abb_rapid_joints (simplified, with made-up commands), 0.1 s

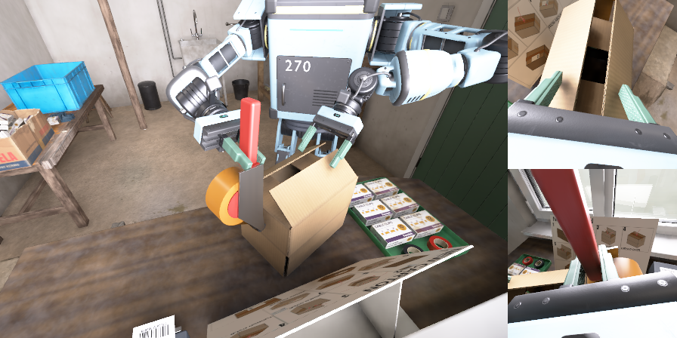R joints 78 23 -58 69 95 -35 -42, 684 -35 336, 53 79 -31, 85 -52 12, 22. L joints 101 41 -104 123 39 -54 70, 483 75 244, 61 -37 -70, -53 -85 0, 93. Torso joints 503. Base. Camera 1029 84 586, -76 -26 -59, -31 95 -2
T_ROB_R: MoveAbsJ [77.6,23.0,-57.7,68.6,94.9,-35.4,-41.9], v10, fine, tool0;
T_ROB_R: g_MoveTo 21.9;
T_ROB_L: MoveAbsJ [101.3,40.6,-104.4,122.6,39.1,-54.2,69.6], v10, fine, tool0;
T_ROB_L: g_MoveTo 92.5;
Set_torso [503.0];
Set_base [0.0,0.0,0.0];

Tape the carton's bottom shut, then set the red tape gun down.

T_ROB_R: MoveAbsJ [74.8,21.8,-56.8,66.1,96.8,-34.9,-46.2], v200, fine, tool0;
T_ROB_R: g_MoveTo 0.5;
T_ROB_L: MoveAbsJ [97.9,40.2,-105.5,121.2,35.1,-53.1,70.6], v200, fine, tool0;
Set_base [0.0,-0.1,0.0];
